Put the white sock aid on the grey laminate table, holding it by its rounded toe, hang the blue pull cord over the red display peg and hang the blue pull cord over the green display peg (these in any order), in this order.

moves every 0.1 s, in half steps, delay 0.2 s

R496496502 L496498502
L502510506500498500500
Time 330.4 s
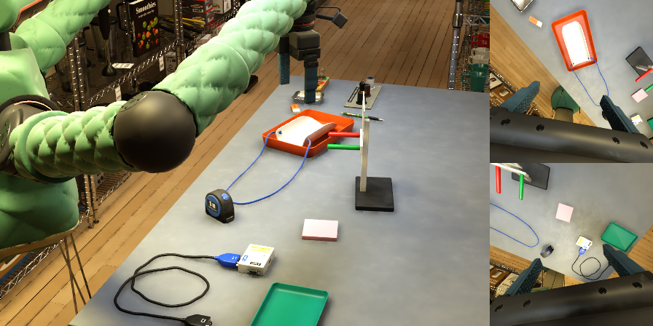C526 R525636606500600500537500407110e466610498 L521632741500600500537500407110e416598809

L512530511500492500500
L527556521500486500500
L537578529500482500500e528538501
R498498502 L539588532500480500500e528540501
L541590532500478498500e532544499
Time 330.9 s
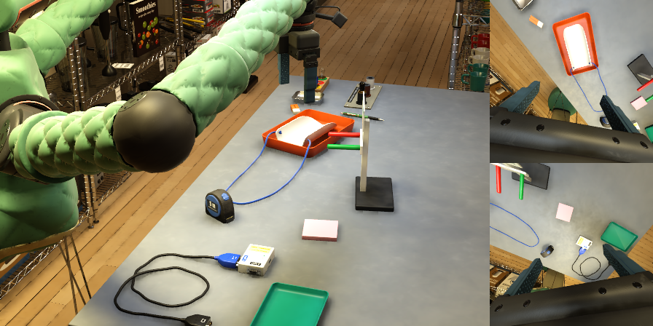C526 R525636606500600500537500407110e466610499 L525641744499600500543500410110e418601810

L539588532500478498500e532546499
L539586532500478498500e534546497
L539586532500480500500e536546493
L541590532500480500500e538550490
L541590532500478498500e538550490
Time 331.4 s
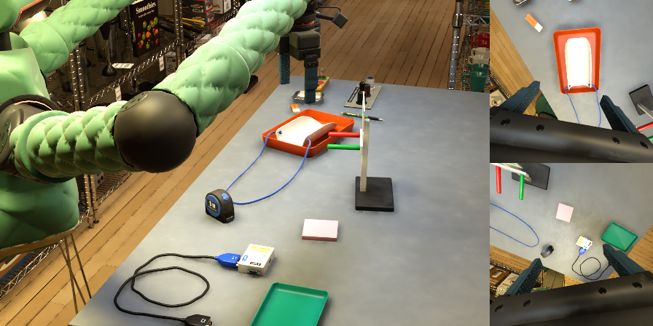C526 R525636606500600500537500407110e466610498 L537666753500600500561500421110e423611811

L541588532500478498500e538550488
L541590532500478498500e541552484
L539588532500480498500e541552482
L533574529500482498500
L525556521500486500500
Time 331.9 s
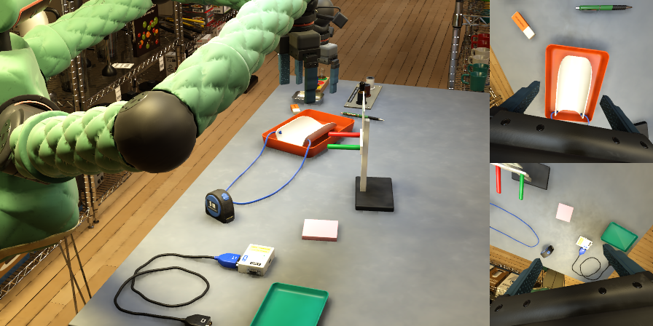C526 R525636606500600500537500407110e466610498 L549691761500600500576500434110e431623810

L514532511500492500500
L504512504
L498498502
hold
hold
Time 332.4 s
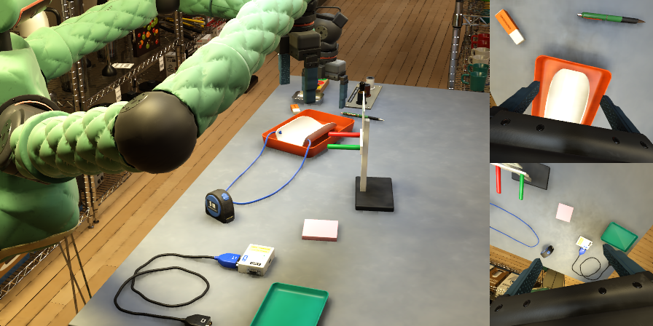C526 R525636606500600500537500407110e466610498 L554702765499600499581500441110e435630808

hold
hold
L496496502
hold
L496494502
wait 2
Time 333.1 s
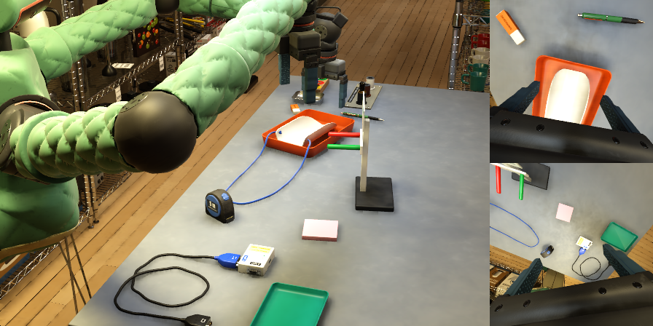C526 R525636606500600500537500407110e466610498 L554702765500600500581500441110e435630809

L498522500
L498548500
L498566500
L498566500
L498552500
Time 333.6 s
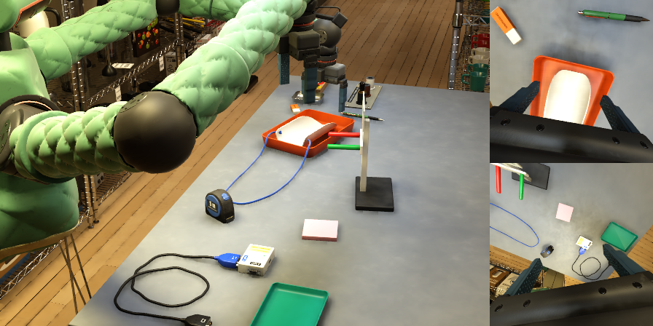C526 R525636606500600500537500407110e466610498 L554707765500600500581500441110e436632809

L498534502e517520487
L498514502e515510487
Le514510489
hold
L496498500500500500460
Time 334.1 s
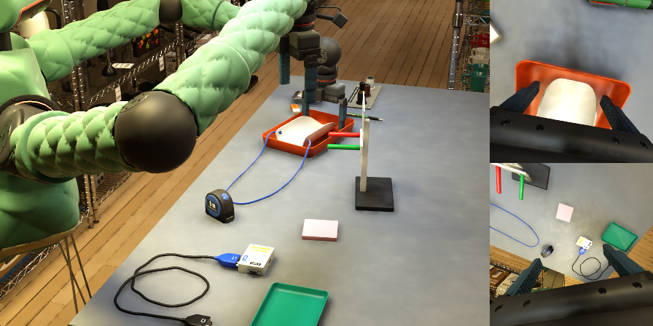C526 R525636606500600500537500407110e466610498 L554720765500600500581500441110e437637809

hold
L498496502
L498496502
L498492500
L496472500
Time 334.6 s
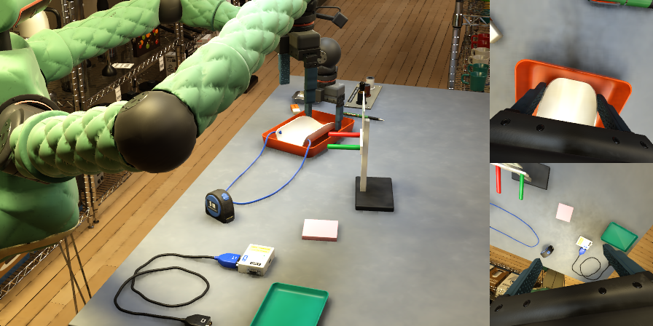C526 R525636606500600500537500407110e466610498 L554720765500600500581500441089e437637809

L498446500
L502422496
L509408486
L529420463500502500500
L548442440500504500500
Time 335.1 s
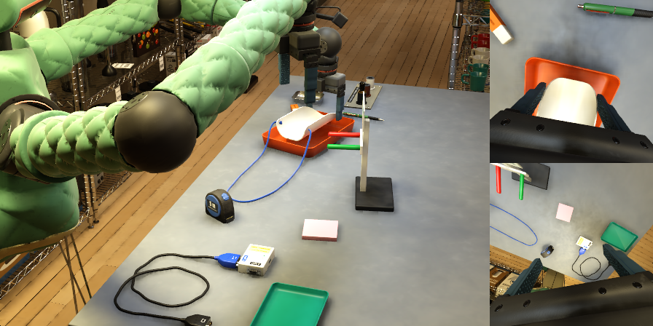C526 R525636606500600500537500407110e466610498 L555710765500600500581500441089e437633808

L559466428500506500500e573498417
R498498500 L563478425500506500500
L567494429500506498500
R494494502 L569514435500508498500
L566540449500508498500
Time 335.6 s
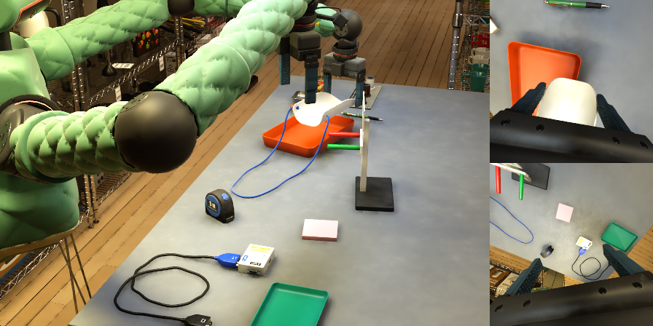C526 R525637606499600500537500407110e466610498 L568696750499600500579501438089e449628793

L560560461500506498500
L545570478500504498500
L531566487
L516556495
R496496502 L502546498500502500500
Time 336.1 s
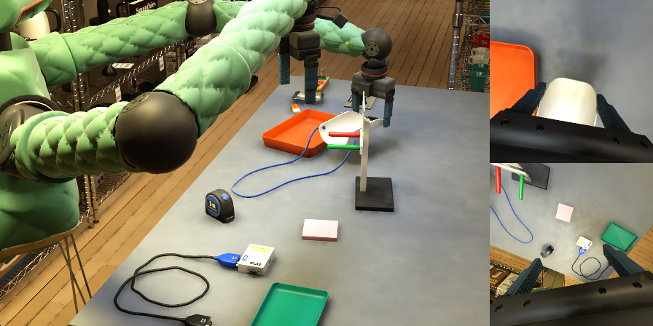C526 R525636606500600500537500407110e466610499 L585708737500600500575500434089e464639774

L498532502
R496496502 L496524502
hold
L496500500
L498496500
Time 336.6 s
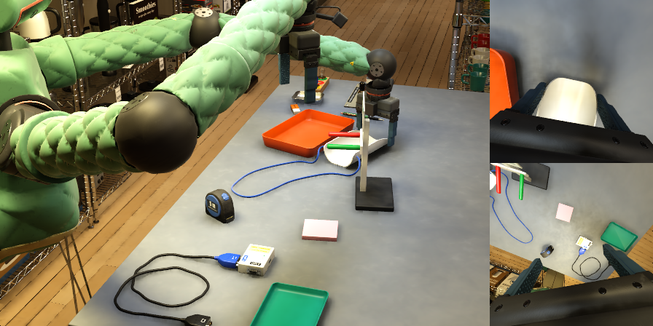C526 R525636606500600500537500407110e466610498 L588720736500600500574500433089e466646771

hold
R494500504500502500495 L496496502500500500521
R489516516500506500500e522516509
R481536531500512500487e529520513 L496492500
R474560547500520500500e529510519 L498472500e511496476
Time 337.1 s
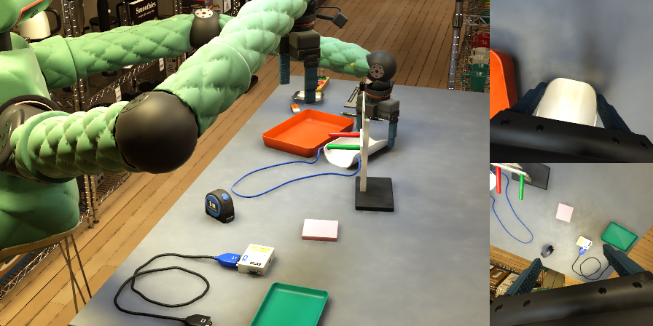C526 R525636606499600500536500407109e466610499 L588721736500600500574500433090e466647771

R468574559500526498490e529496525 L496446502
R463580566500530498500e531490531 L486416507
R463578566502530500491e533488535 L472406509
R463582566502530500500e538488540 L453404520
R465580564500530500491e542486544 L433422525
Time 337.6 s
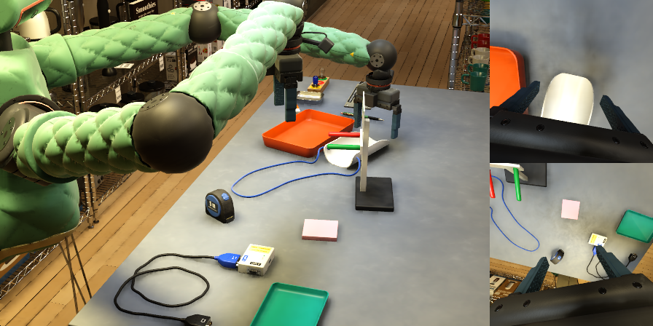C526 R519653619500600499518499402086e472611503 L587711736500600500574500433110e465640772

R465582566500530500500e546486552 L419432531
R465582567502530500490e548484558 L415436531
R465580566502528500500e551486562 L429450527
R466580561502528500491e551486568 L449464518
R466584561502530500500 L472482509
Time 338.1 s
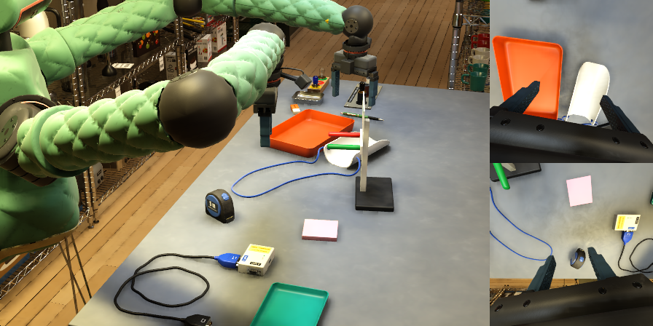C526 R509676636500600499489499401058e481606514 L570690742500600500574500433110e451625789

R467580563500530500491
R465582566500530500500e560492594
R467578563502528498495 L496498502
R470564553502522498500e553522572
R477544537502516500500e548546544
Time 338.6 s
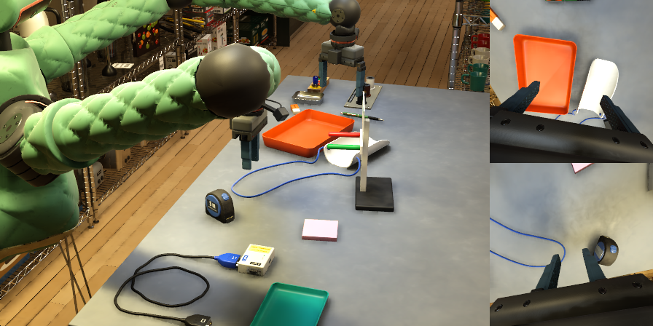C526 R501699653499600499463499407040e494602535 L564686745500600500574500433110e446622794

R489520518e529534521
Re514518511
hold
R496496502
R496498502
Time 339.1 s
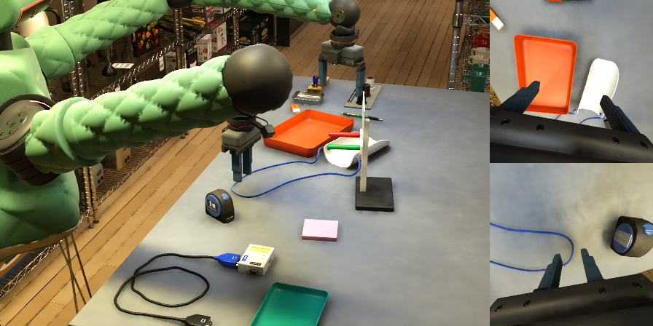C526 R496710661500600500451500413035e502607545 L564686745500600500574500433110e446622794

hold
R498496500
R496494502
hold
L496496502
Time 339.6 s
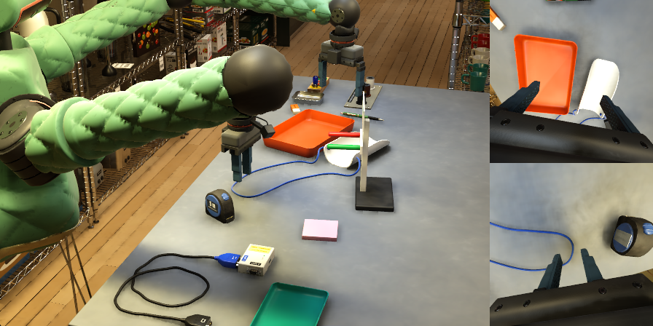C526 R496710661500600500451500413035e502607545 L564686745500600500574500433110e446622794

hold
R498498500
R498510500500500500496
R498530498500496500500e518532509
R498546498500494500494e524548511
R498554498500494498500
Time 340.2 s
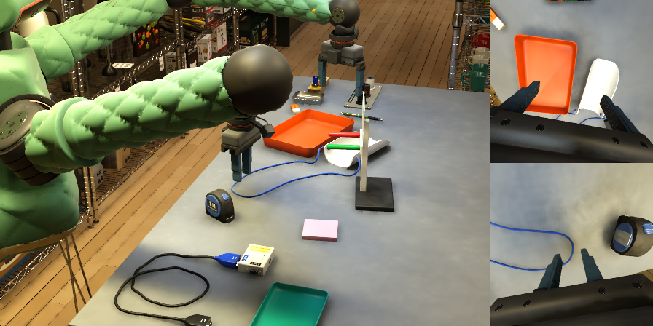C526 R496711661500600500451500413032e502607545 L563686745500600500574500433110e446622794

R498548498500494498500
R496530500e518538509
R496514502e514534503
Re508520504
hold
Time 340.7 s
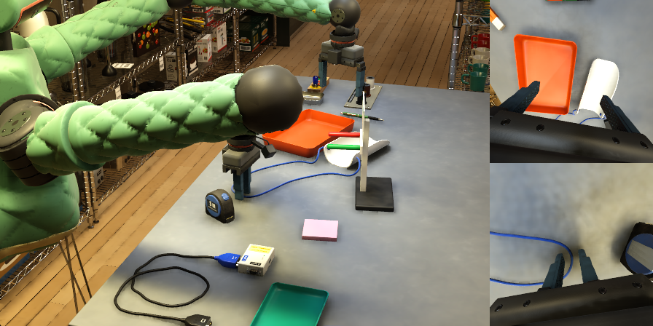C526 R496723661500600500456500410026e507617546 L564686745500600500574500433110e446622794

R498502500500500500492
hold
L498498500
hold
R496502502500502500492
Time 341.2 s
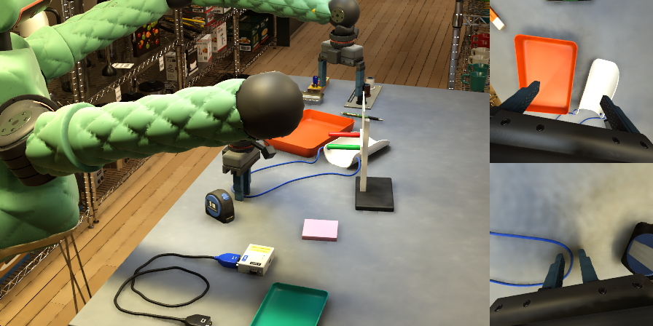C526 R496723661500600500456500410026e507618546 L563686745500600500574500433110e446622794

hold
R498502504502500498496
hold
R496502502500500500497
hold
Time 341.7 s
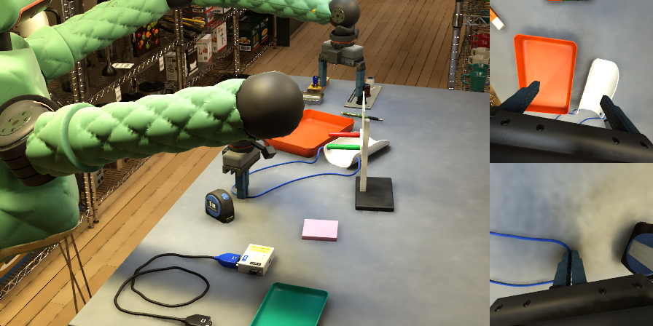C526 R496723661500600500455500410004e507618546 L564686745500600500574500433110e446622794

R500488504500498500500
R504464508500496498500
R511432514498494496500
R515406517498490494500e488458510
R521394521498488494500e485448513
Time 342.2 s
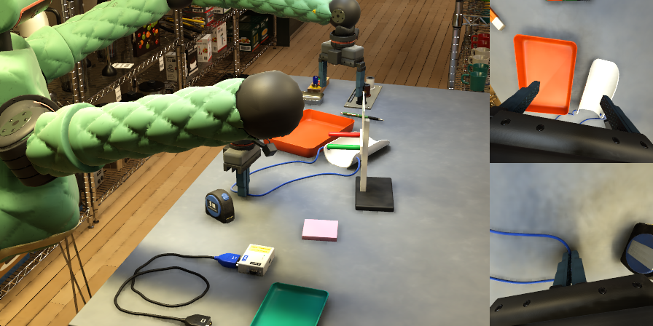C526 R497720661501600500457500410004e507617545 L564686745500600500574500433110e446622794

R527392523498488494500
R533398527496490492500
R539400528496490492500e493462526
R543400532498488490500e493460528
R545400534498488490500e495464530
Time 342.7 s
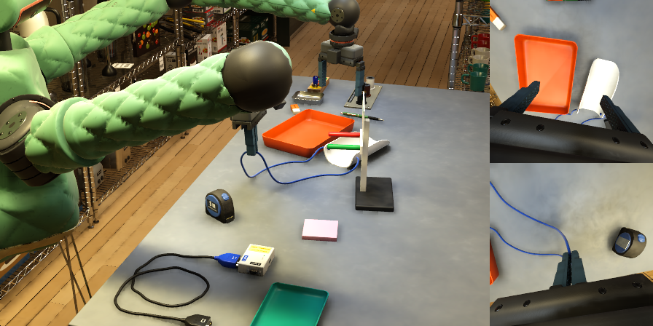C526 R504694667506600498466500406004e502604547 L563685745500600500574500433110e446622794

R545402532498488490500e497468534
R547402534498488490500e497470536
R547406534498488490500e500472538
R547404534498488488500e500472542
R553404534498488488500e500474542
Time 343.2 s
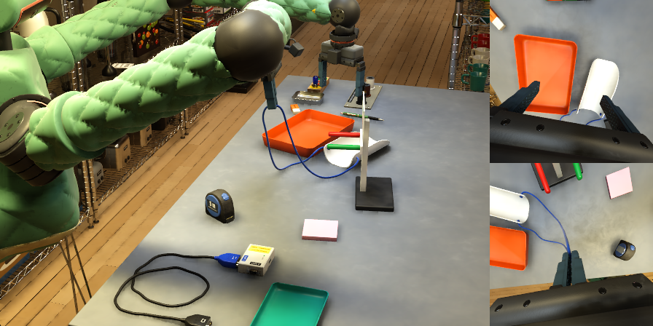C526 R517668676515599497477501403004e498593553 L563686745500600500574500433110e446622794

R561412528498490488500e502480542
R575426517497492486500e505488536
R592444504497496484500e509498530
R592464494497498484500e513506523
R574480491497500486500e513508517
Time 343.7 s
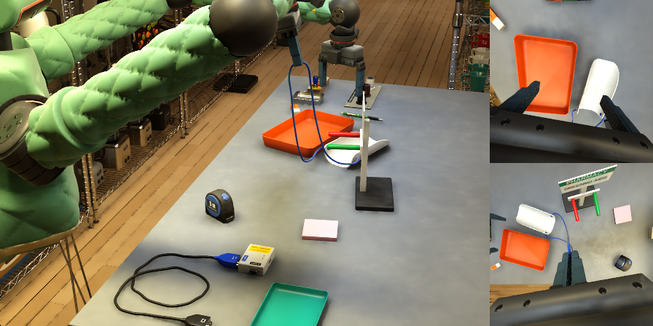C526 R533645683525597497487500401004e496585560 L563686745500600500574500433110e446622794

R546488494500500490500
R518494497
hold
hold
hold
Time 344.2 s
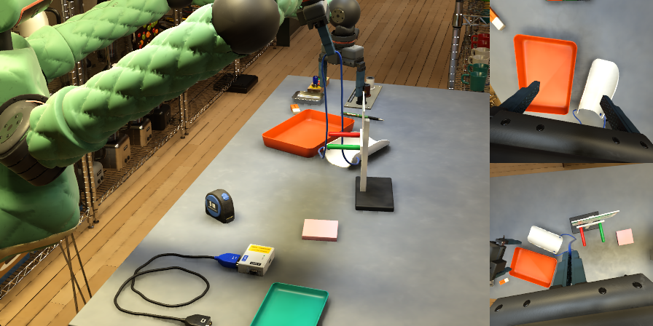C526 R550640682534594496487500401004e497585562 L564686745500600500574500433110e446622794

hold
hold
hold
hold
hold
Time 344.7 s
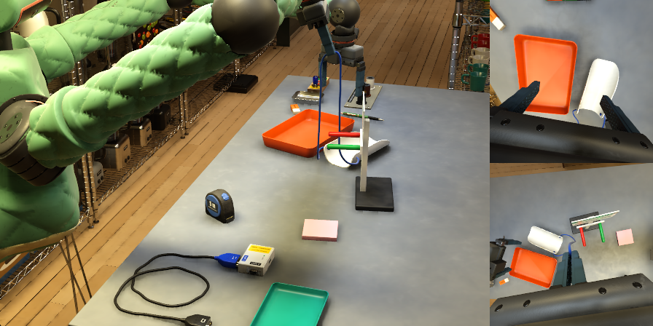C526 R550640682534594496487500401004e497585562 L564686745500600500574500433110e446622794

hold
hold
hold
hold
hold
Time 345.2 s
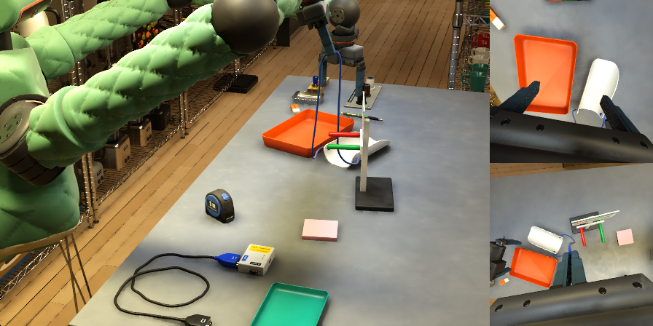C526 R550640682534594496487500401004e497585562 L563686745500600500574500433110e446622794

hold
hold
hold
hold
hold
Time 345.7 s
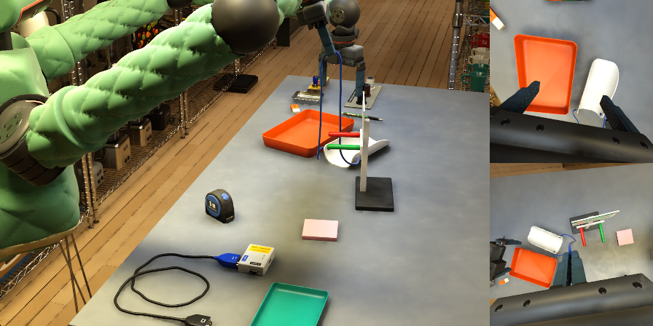C526 R550640682534594496487500401004e497585562 L564686745500600500574500433110e446622794

hold
hold
hold
hold
hold
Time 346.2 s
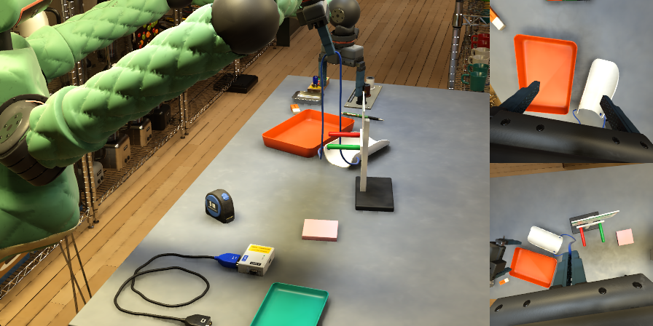C526 R550640682534594496487500401004e497585562 L564686745500600500574500433110e446622794

hold
hold
hold
hold
hold
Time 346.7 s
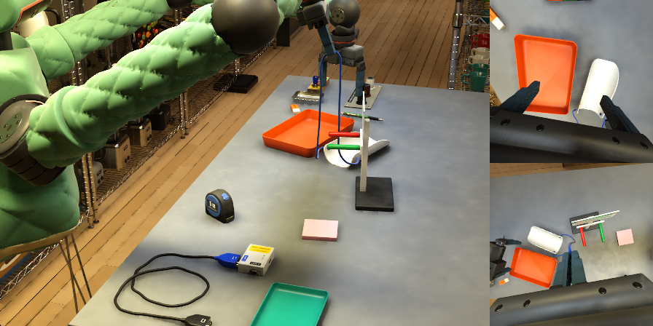C526 R550640682534594496487500401004e497585562 L564686745500600500574500433110e446622794

hold
hold
hold
hold
hold
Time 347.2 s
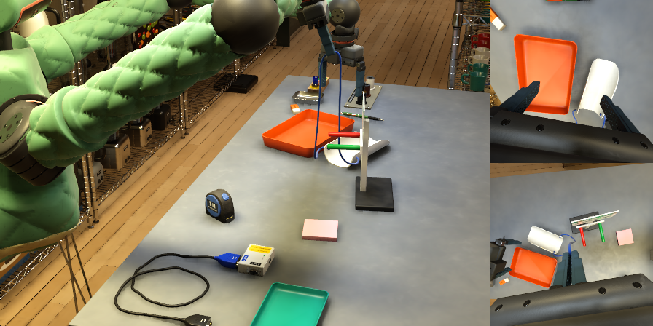C526 R550640682534594496487500401004e497585562 L564686745500600500574500433110e446622794

hold
hold
hold
hold
hold
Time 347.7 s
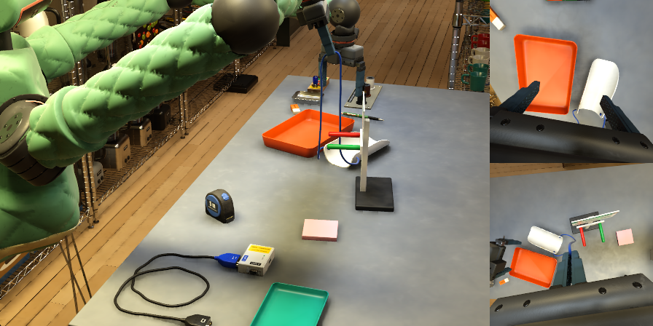C526 R550640682534594496487500401004e497585562 L564686745500600500574500433110e446622794

hold
hold
hold
hold
hold
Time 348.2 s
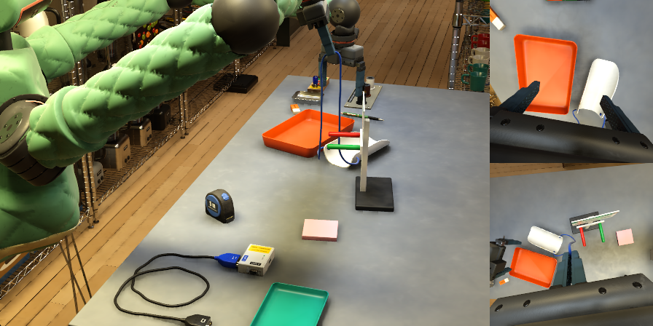C526 R550640682534594496487500401004e497585562 L564686745500600500574500433110e446622794

hold
hold
hold
hold
hold
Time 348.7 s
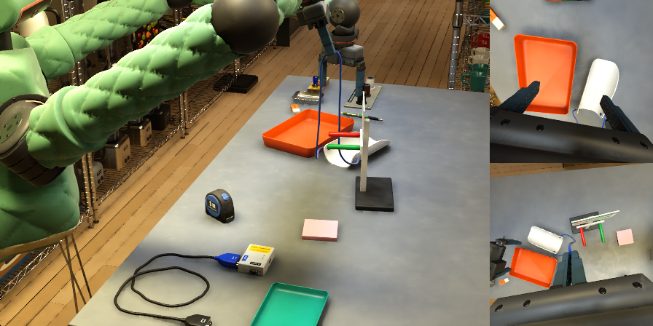C526 R550640682534594496487500401004e497585562 L564686745500600500574500433110e446622794

hold
hold
hold
hold
R495508482
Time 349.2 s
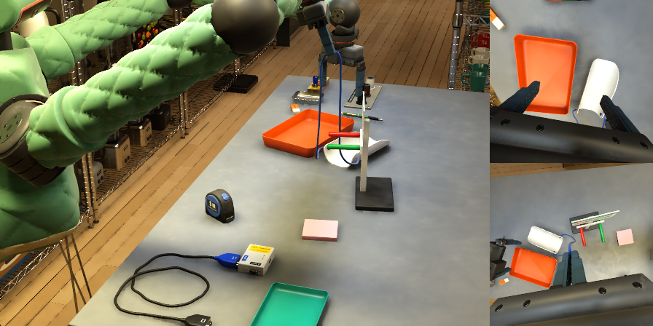C526 R550640682534594496487500401004e497585562 L564686745500600500574500433110e446622794

R492522460
R489536434
R489542420e496536440
R487546418e493538436
R487548416e491542434
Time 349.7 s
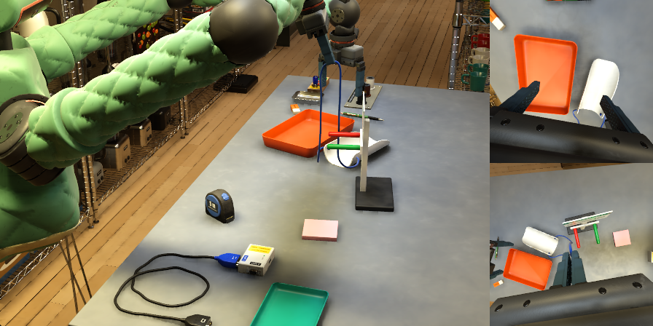C526 R549645674534594496487500401004e496589553 L563686745500600500574500433110e446622794

R487548418498500500500e491544436
R489550418e489548436
R491554426e492548442
R496558440e496548456
R500566460e505542476
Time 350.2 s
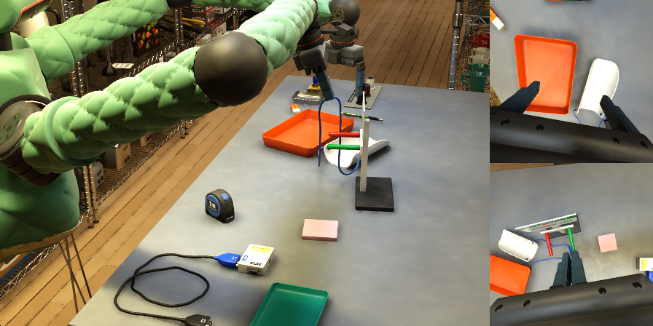C526 R547659651534594496488500401004e491599532 L563686745500600500574500433110e446622794

R505572478e514538491
R510574488e520534501
R512572496e522530509
R510570498e525532513
R510568498e523528513
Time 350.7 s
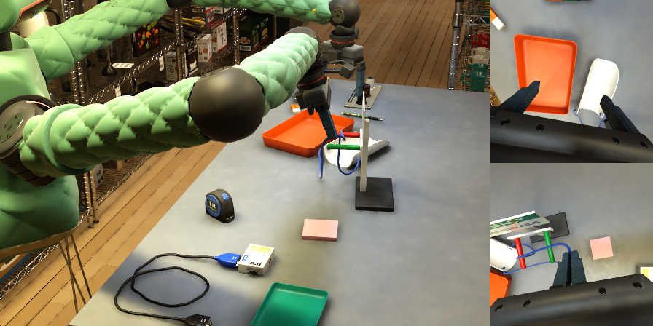C526 R548678641534594496487500401004e491610524 L564686745500600500574500433110e446622794

R508554496
R506540498
R500518500
R498504502
hold
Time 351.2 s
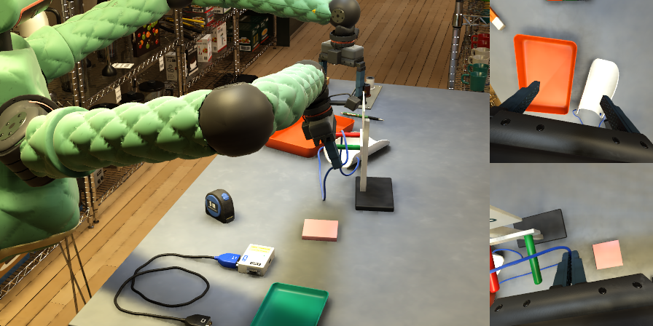C526 R551694640534594496488500401004e494616524 L564686745500600500574500433110e446622794

hold
hold
hold
hold
R498494500
hold
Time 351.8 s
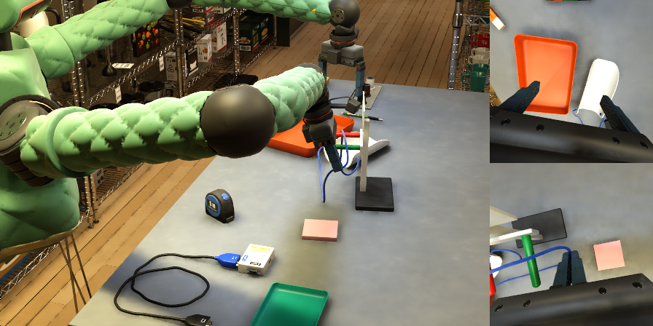C526 R552695640534594496488500401004e494616524 L563686745500600500574500433110e446622794

hold
hold
R496496502500500500526
hold
hold
hold
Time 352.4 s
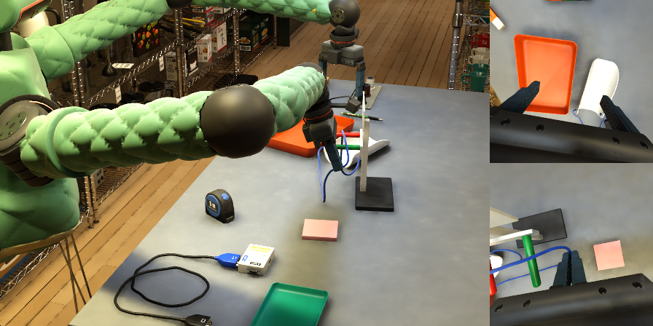C526 R552695640534594496488500401005e494616524 L564686745500600500574500433110e446622794

hold
R498498500
R494488500
R486468503
R472450499500500500509
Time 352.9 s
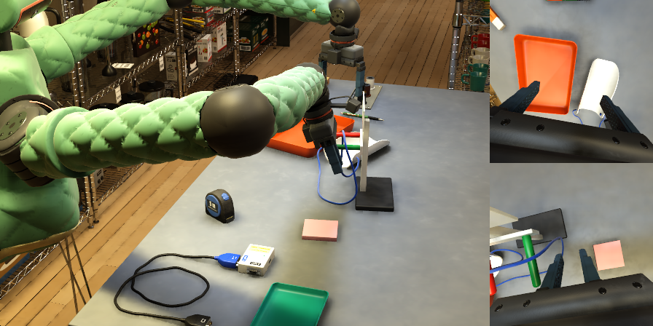C526 R552695640534594496488500401030e494616524 L564686745500600500574500433110e446622794

R452442492e486484489
R437444485500500500523e477486479
R425452477e475494473
R431468477500500500507e479502475
R447476482
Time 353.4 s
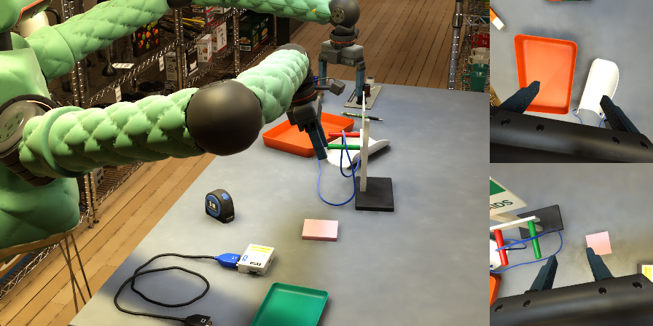C526 R540683637534594496488500401053e489613520 L563686745500600500574500433110e446622794

R464486489
hold
hold
hold
R496496500
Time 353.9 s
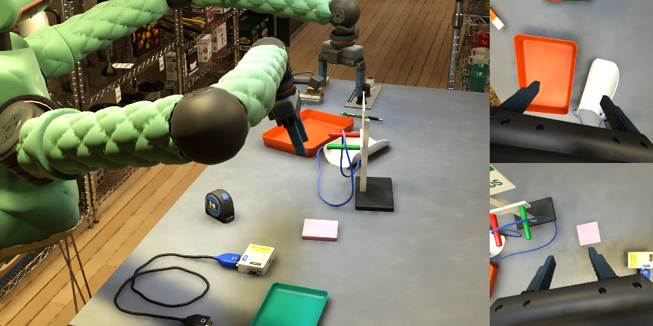C526 R531679634534594496488501401060e484613513 L564686745500600500574500433110e446622794

hold
hold
R496496500
hold
hold
